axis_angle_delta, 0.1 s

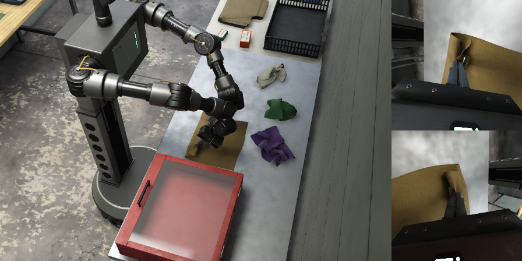R 489 -93 46, -58 -2 -81, -81 -5 58, 2. L 484 71 45, -58 -2 -81, 81 5 -58, 2. Base. Camera 928 -1167 1545, -25 59 -77, 93 36 -3

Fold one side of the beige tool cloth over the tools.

right position: 0.2 0.0 0.0; rotation: -0.37 -0.92 0.10 0.5; gripper: 0.0
left position: 0.2 0.0 0.0; rotation: 0.47 -0.87 -0.12 0.3; gripper: 0.1
base: 0.0 0.0 0.0
